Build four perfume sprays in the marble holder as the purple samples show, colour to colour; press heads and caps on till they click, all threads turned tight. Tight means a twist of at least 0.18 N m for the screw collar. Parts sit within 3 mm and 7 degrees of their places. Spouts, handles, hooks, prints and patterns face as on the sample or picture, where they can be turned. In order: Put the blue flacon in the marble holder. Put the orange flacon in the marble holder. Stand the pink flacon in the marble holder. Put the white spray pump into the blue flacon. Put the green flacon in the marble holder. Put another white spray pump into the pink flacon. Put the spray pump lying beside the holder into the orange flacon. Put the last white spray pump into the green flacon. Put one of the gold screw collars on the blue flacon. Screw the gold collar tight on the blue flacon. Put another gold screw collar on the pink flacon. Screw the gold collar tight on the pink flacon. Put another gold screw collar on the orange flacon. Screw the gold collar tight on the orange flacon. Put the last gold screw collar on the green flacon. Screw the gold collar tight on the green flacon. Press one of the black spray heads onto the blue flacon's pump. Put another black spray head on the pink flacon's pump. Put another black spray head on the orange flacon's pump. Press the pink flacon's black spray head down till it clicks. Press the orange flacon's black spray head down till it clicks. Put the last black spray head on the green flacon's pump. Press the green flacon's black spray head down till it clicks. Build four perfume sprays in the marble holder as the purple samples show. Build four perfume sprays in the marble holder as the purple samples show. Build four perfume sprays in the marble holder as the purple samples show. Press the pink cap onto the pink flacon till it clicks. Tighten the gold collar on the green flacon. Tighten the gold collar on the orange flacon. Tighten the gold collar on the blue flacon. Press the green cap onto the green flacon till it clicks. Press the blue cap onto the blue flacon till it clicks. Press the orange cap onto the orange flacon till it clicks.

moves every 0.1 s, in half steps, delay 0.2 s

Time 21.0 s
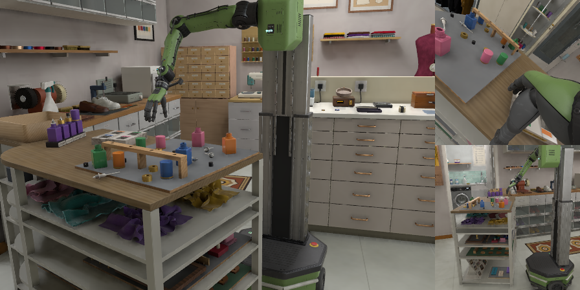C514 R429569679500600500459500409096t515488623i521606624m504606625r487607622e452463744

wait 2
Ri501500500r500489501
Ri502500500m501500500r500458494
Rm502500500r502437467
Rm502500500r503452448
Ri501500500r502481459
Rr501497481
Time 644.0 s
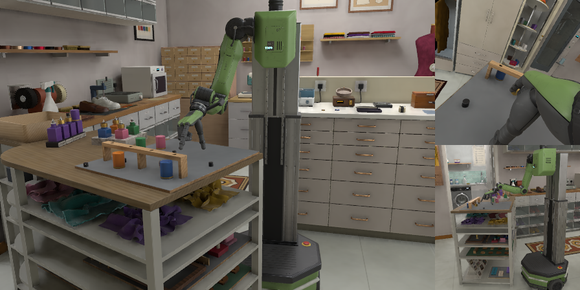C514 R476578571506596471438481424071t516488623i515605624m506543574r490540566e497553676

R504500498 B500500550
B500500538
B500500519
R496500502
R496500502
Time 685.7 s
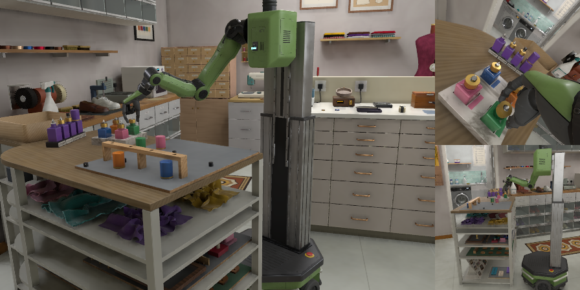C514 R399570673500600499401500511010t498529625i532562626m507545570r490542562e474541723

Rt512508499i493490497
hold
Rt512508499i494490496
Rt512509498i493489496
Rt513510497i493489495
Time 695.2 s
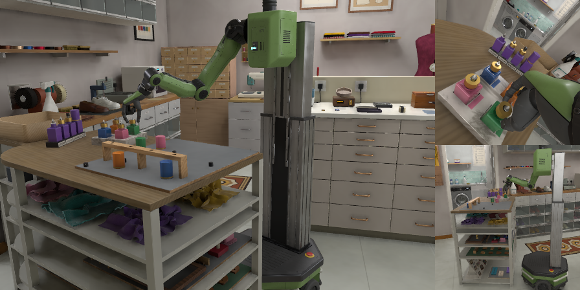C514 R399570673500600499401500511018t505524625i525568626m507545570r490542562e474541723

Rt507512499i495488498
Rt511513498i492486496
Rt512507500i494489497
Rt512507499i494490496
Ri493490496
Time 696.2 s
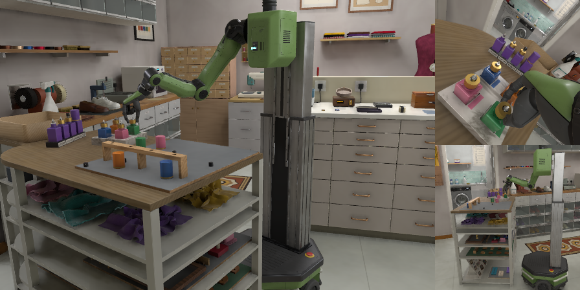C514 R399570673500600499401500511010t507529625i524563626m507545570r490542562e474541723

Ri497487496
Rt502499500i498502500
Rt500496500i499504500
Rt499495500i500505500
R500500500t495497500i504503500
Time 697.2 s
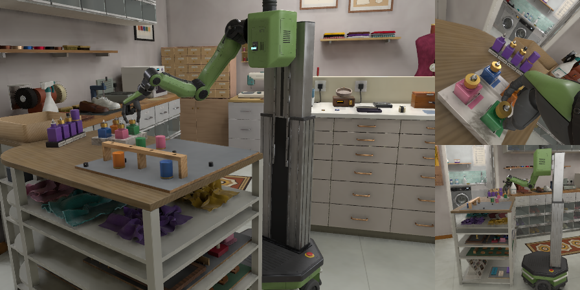C514 R399570673500600499401500511016t501526625i528567626m507545570r490542562e474541723

Rt510513499i492486497
Rt512508500
hold
Rt511508499i493490496
Rt511508498i493489495
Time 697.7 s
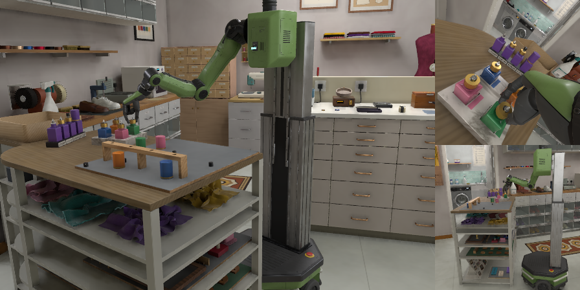C514 R399570673500600499401500511005t502533625i530560626m507545570r490542562e474541723

Rt512509497i493489495
Rt512511497i493488495
Rt512512496i493488495
Rt511513496i494488496
R501500498t510514496
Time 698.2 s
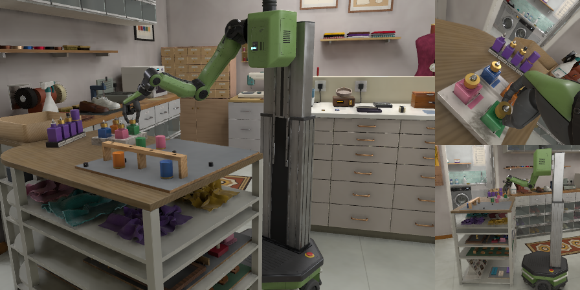C514 R399570673500600499401500511011t508529625i522564626m507545570r490542562e474541723

Rt503499500i497501500
Rt501497500i499503500
Rt499495500i499505500
Rt498496500i502503500
Rt492499500i508501500
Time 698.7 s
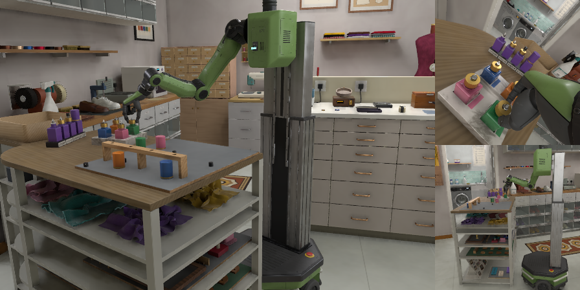C514 R399570673500600499401500511016t515525625i515567626m507545570r490542562e474541723

Rt486504500i513496500
Rt485508499i514493499
Rt491508499i509492499
Rt500510500i501491499
Rt508512500i494488498
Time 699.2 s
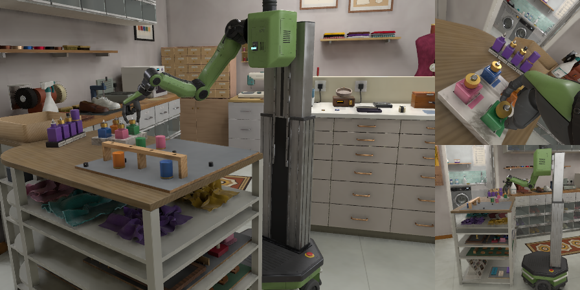C514 R399570673500600499401500511012t499528624i531564626m507545570r490542562e474541723

Rt511513498i492486496
Rt511508499i493489496
Rt511507499
Rt512507499i493489496
Rt512508498i493489496
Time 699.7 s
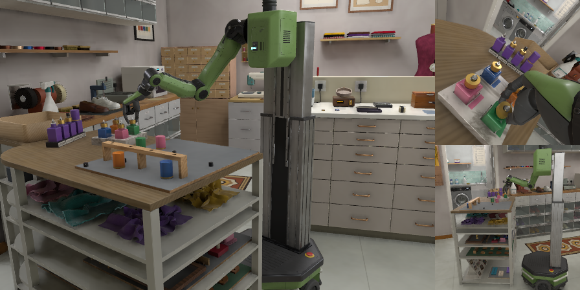C514 R399571673500600499401500511005t502534624i529561626m507545570r490542562e474541723

Rt512510497i492489495
Rt512511496i493488495
Rt512513496i494487495
Ri496487496
Rt508515496
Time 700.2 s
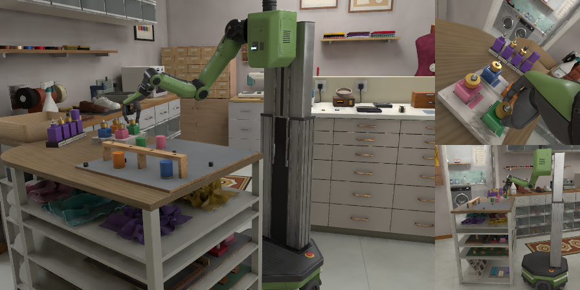C514 R399571673500600499401500511012t510528625i521564626m507545570r490542562e474541723

Rt501499500i497502500
Rt500495500i499505500
R500500500t499495500
Rt494498500i505502500
Rt488502500i511498500
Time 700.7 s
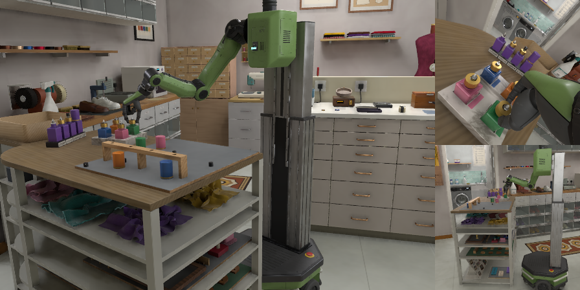C514 R399571673500600499401500511018t515524625i515568626m507545570r490542562e474541723

Rt485506500i515494500
Rt487508499i512493499
Rt496509499i504492499
Rt505512499i496489498
Rt511514499i492486497
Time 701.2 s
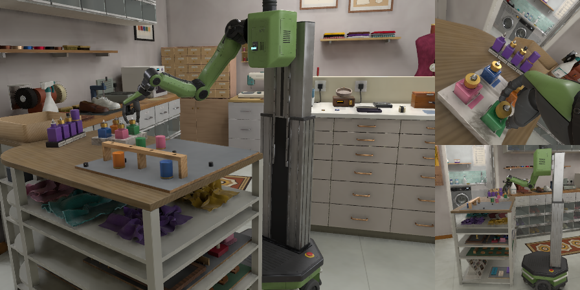C514 R399571673500600499401500511010t498529625i532563625m507545570r490542562e474541723

Rt512508500i493489497
hold
Rt512508499i494490496
Rt512509498i493489496
Rt512509497i492489495
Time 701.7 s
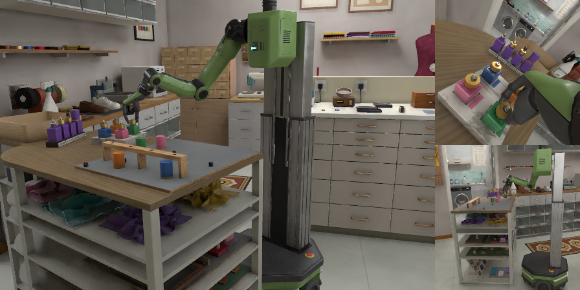C514 R399570673500600499401500511006t502532625i529561626m507545570r490542562e474541723

Rt512511496i493488495
Rt512512496i494488495
Rt511514496i496487496
Ri497487496
Rt502499500i497501500
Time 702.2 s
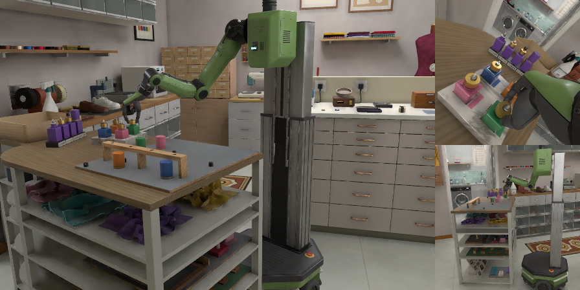C514 R399571673500600499401500511013t512527625i519565626m507545570r490542562e474541723

Rt500496500i498503500
Rt499495500i499505500
Rt497497499i503503499
R501500498t491500499i509500499
Rt486505500i514496500
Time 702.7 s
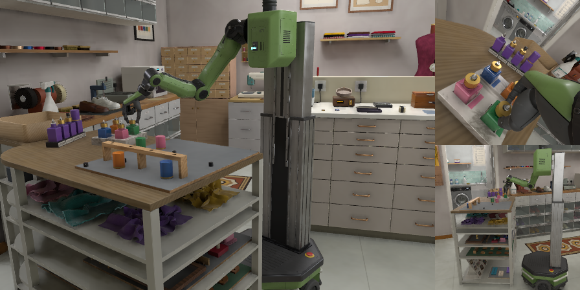C514 R399571673500600499401500511019t515523625i515569626m507545570r490542562e474541723

Rt485508500i513493500
Rt492509500i507492500
Rt502510500i499490499
Rt509513499i493487497
Rt511513498i493486496
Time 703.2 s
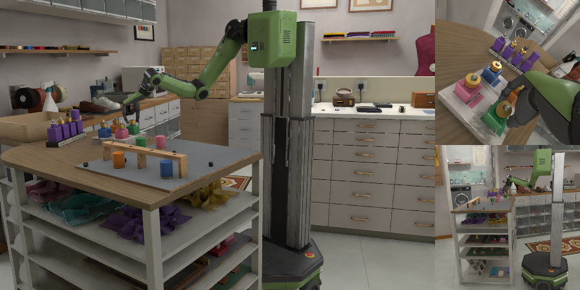C514 R399571673500600499401500511008t498531624i532562626m507545570r490542562e474541723

Rt512508500i494489497
Rt512507499i494490496
Rt512507498i492489495
Rt512508497i492489495
Rt512510497i493489495
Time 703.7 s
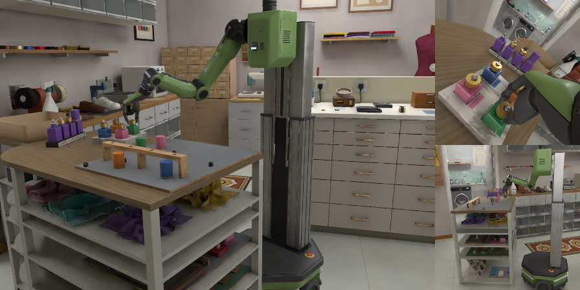C514 R399571673500600499401500511006t503532625i528561626m507545570r490542562e474541723

Rt512512496i494488495
Rt511514496i494488496
Rt510514496
hold
Rt501498500i498502500
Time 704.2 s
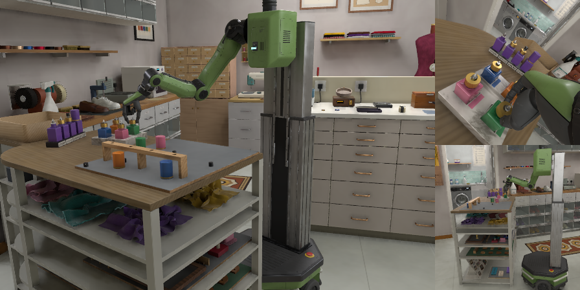C514 R399571673500600499401500511014t513527625i517565626m507545570r490542562e474541723

Rt499495500i499505500
R500500500t497496500i501504500
Rt493498500i507502500
Rt487503500i512497500
Rt485507500i515493500
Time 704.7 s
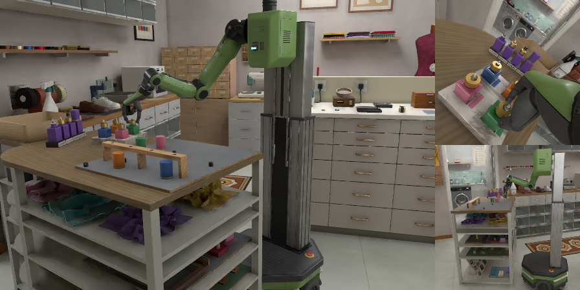C514 R399571673500600499401500511020t514523625i516570626m507545570r490542562e474541723

Rt489509499i510492499
Rt498510499i502491499
Rt507512499i495488498
Rt511513498i492486496
Rt512508500i493489497
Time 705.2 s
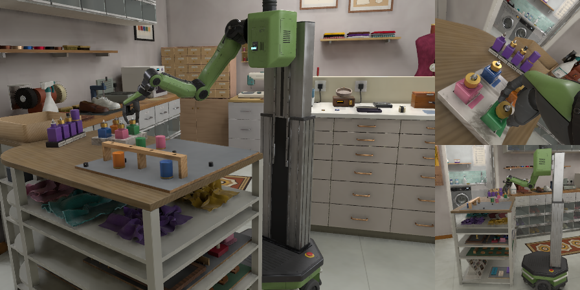C514 R399571673500600499401500511005t499533624i531560625m507545570r490542562e474541723

Ri493489496
Rt511507499i493489496
Rt511508497i493489495
Rt512509497i493488495
Rt512511496i493488495
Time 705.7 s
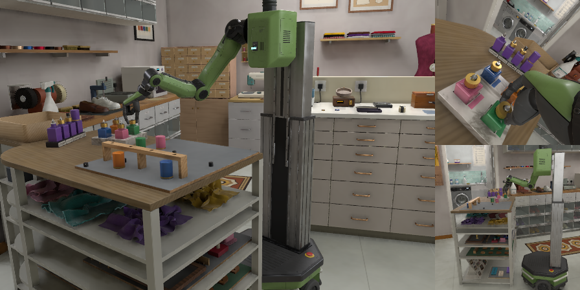C514 R399571673500600499401500511008t504531625i527562626m507545570r490542562e474541723

Rt511513496i494488495
Rt510514496i495487496
Rt508515496
Rt502499500i497501500
Rt500496500i499504500
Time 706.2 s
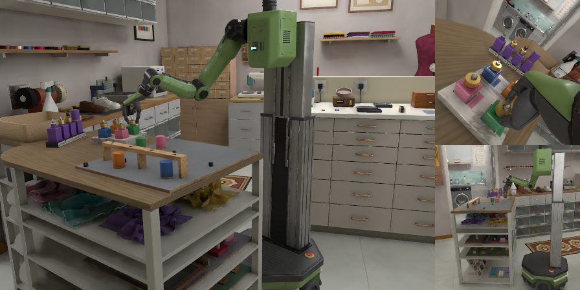C514 R399571673500600499401500511013t514527625i517565626m507545570r490542562e474541723

Rt499495500i500504500
Rt495497500i504503500
Rt489501500i510499500
Rt485505500i514495500
Rt486508499i513493499
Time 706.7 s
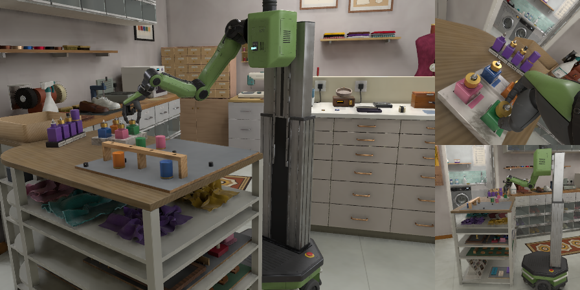C514 R399571673500600499401500511020t512523625i518570626m507545570r490542562e474541723

Rt494509499i506492499
Rt504511499i498489498
Rt510513499i492486497
Rt513508500
hold
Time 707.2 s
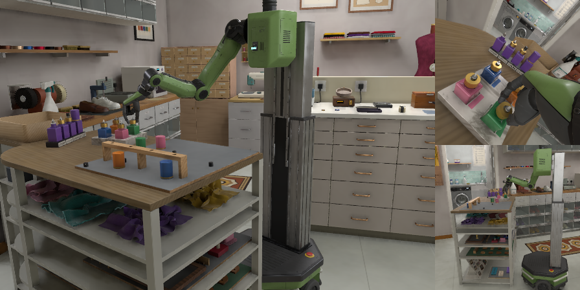C514 R399571673500600499401500511004t500534624i531559625m507545570r490542562e474541723

Ri493489496
Rt511508498
Rt511509497i492489495
Rt512511496i493488495
Rt512512496i494488495
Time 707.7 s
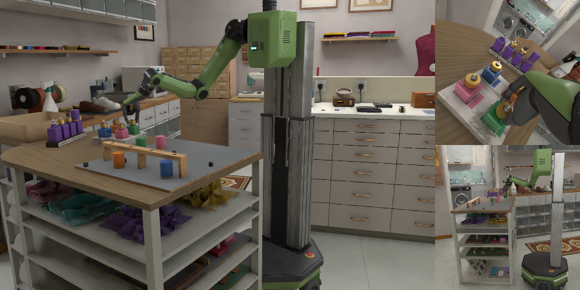C514 R399571673500600499401500511009t505530625i526562626m507545570r490542562e474541723

Rt511514496i495487496
Rt509514496
Rt503500500i496500500
Rt500497500i498502500
Rt500495499i500504499
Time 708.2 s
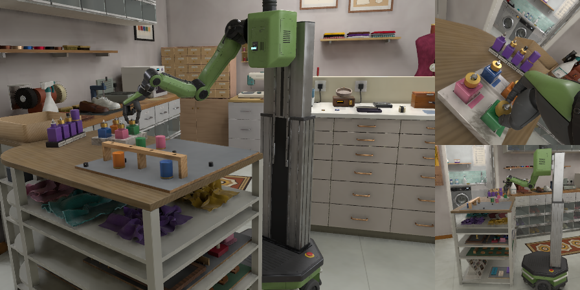C514 R399571673500600499401500511013t515527625i516565626m507545570r490542562e474541723

R500500500t498496499i502503499
Rt492499500i508501500
Rt486504500i513497500
Rt485508500i514493500
Rt491509500i509492500
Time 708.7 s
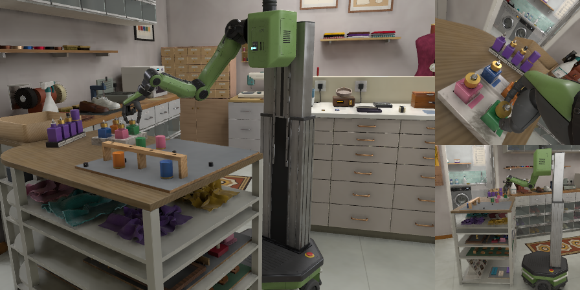C514 R399571673500600499401500511020t509523624i521569626m507545570r490542562e474541723

Rt500510500i501491499
Rt508513499i494487497
Rt511513499i492486496
Rt511507500i493489497
Rt511507499
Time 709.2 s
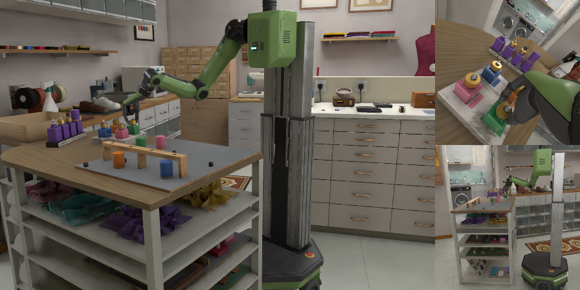C514 R399571673500600499401500511003t500534624i531560626m507545570r490542562e474541723

Rt512507498i493489495
Rt512508498i493489495
Rt512509497i492489495
Rt513511497i493489496
Ri494489496
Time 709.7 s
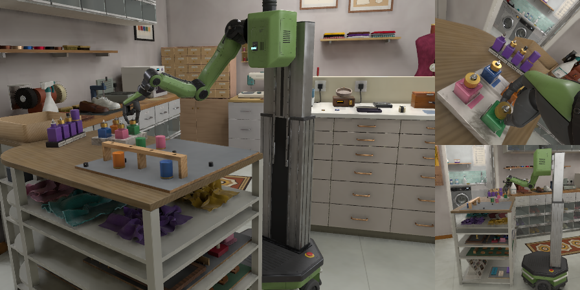C514 R399571673500600499401500511008t505531625i525562626m507545570r490542562e474541723

Rt511513496i496488496
Rt509514496i498488496
Rt503497499i498503500
Rt500491501i499509501
R500500497i500509501
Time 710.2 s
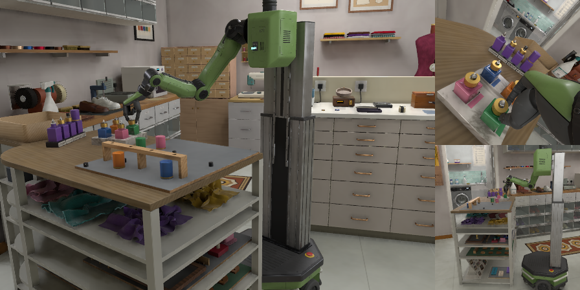C514 R400571673500600499401500511006t515532624i516560625m507545570r490542562e474541723

Rt494495500i505505500
Rt488501500i511499500
Rt485506500i515494500
Rt487508500i512493500
Rt496509499i504491499
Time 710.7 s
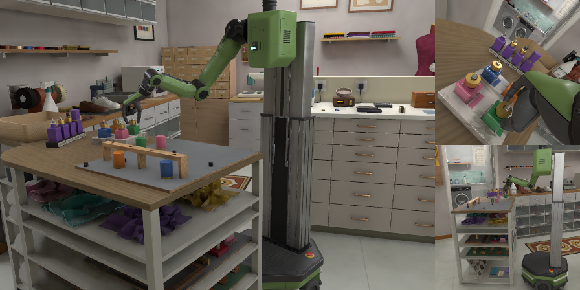C514 R399571673500600499401500511018t506524625i524569626m507545570r490542562e474541723

Rt506512499i496489498
Rt511514498i492486496
Rt512508500i493489497
hold
Rt511507499i493489496
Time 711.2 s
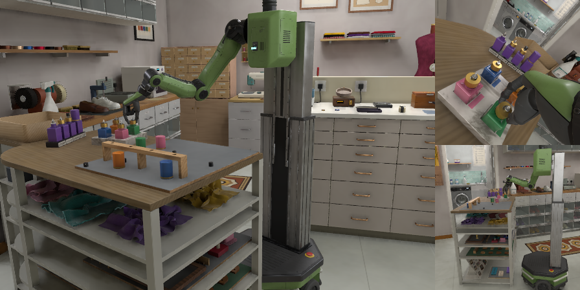C514 R399571673500600499401500511003t500535624i530560626m507545570r490542562e474541723

Rt511508498i493489495
Rt512509497i493489495
Rt512510496i493489495
Rt512511496
R501500498t511513496i495488496
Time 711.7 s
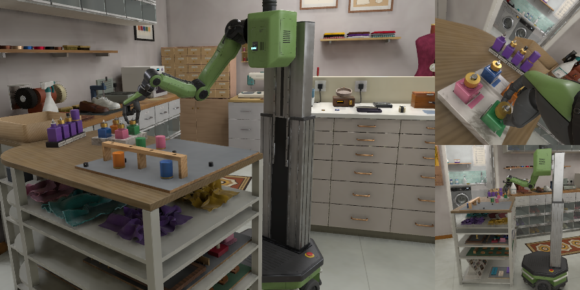C514 R399571673500600499401500511009t506530625i524563626m507545570r490542562e474541723

Rt509514496
Rt503499500i497502500
Rt501496500i499504500
Rt500495500i499505500
R500500500t497496500i503503500
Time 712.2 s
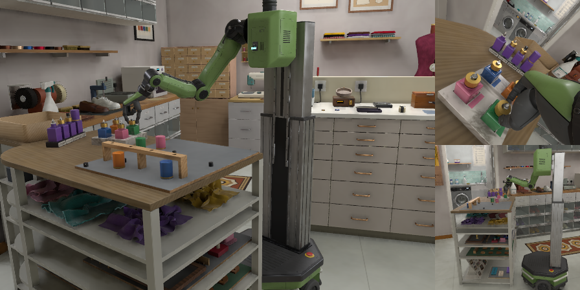C514 R399571673500600499401500511014t515527625i515566626m507545570r490542562e474541723

Rt491500500i509500500
Rt485504500i514496500
Rt485508500i513493500
Rt492509500i507492500
Rt502511499i499490498
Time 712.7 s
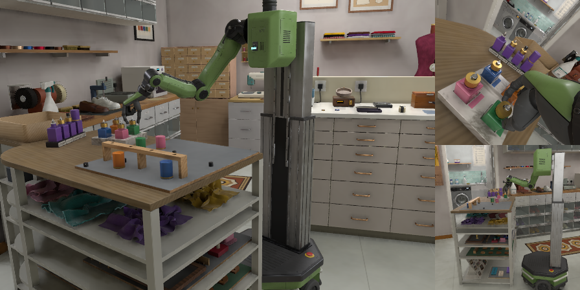C514 R399571673500600499401500511016t503525625i527567626m507545570r490542562e474541723

Rt510513499i494487497
Rt511513498i493486496
Rt511507500i493489497
Rt511506499
Rt512507499i492490496
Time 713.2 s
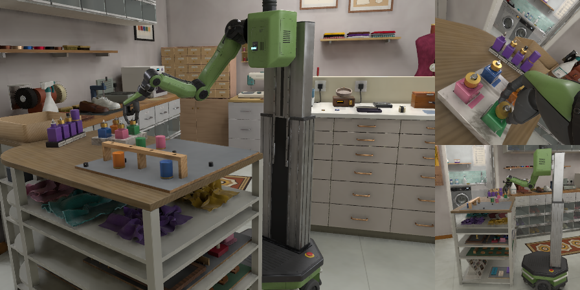C514 R399571673500600499401500511003t501535624i531560626m507545570r490542562e474541723

Rt512508497i492489495
Rt513510497i493489495
Rt512511496i494488495
Rt511513496i495488496
Rt509514496
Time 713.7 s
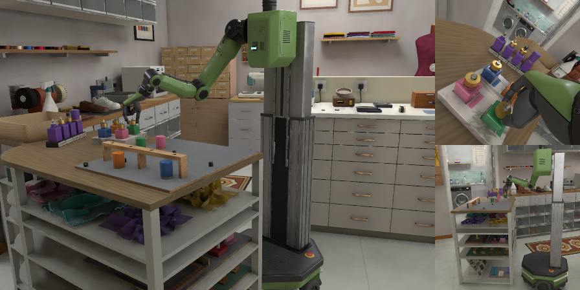C514 R399571673500600499401500511011t508529625i522563626m507545570r490542562e474541723

Rt508515496i498487496
Rt503497500i498503500
Rt502495500i499506500
R501500498t499495500i501505500
Rt493498500i506502500
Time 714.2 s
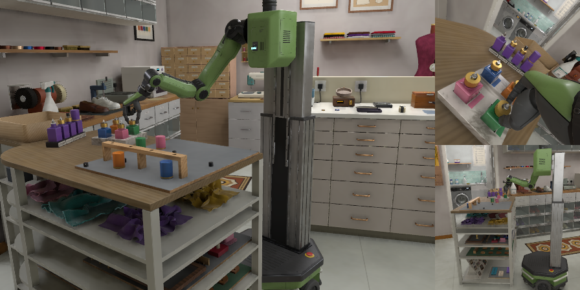C514 R399571673500600499401500511015t514526625i515566626m507545570r490542562e474541723

Rt487502500i512498500
Rt485507500i515494500
Rt489508500i510492500
Rt498510499i502491499
Rt507512499i495488497
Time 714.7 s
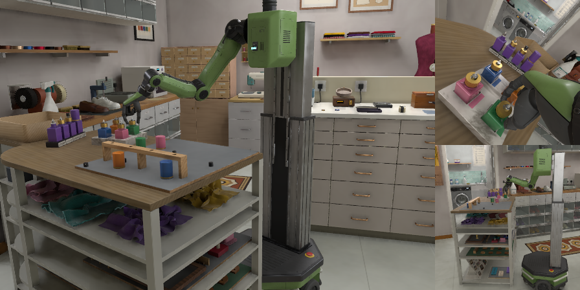C514 R399571673500600499401500511014t500527625i530566626m507545570r490542562e474541723

Rt511514498i492486496
Rt512508500i494489497
Rt511507499i494489496
Rt511507499i493489496
Rt511507498
